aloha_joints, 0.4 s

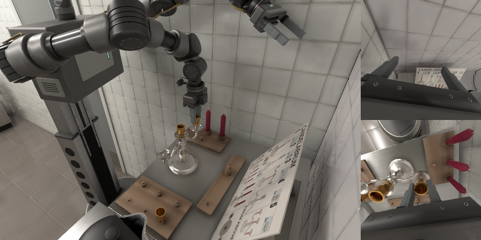R joints 107 -7 -124 77 -58 24 -169, 556 -1 1053, 0 0 -100, 27 96 0, 31. L joints 116 -22 132 31 47 2 47, 845 4 1371, 75 -40 -53, -46 -89 2, 110. Torso joints 855. Camera 742 -690 1507, -29 79 -54, 95 31 -5
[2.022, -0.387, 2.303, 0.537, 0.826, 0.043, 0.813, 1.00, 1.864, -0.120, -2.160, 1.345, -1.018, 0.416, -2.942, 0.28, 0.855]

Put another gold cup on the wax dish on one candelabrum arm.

[2.021, -0.386, 2.303, 0.536, 0.826, 0.043, 0.813, 1.00, 1.851, -0.124, -2.167, 1.335, -1.012, 0.410, -2.945, 0.00, 0.855]
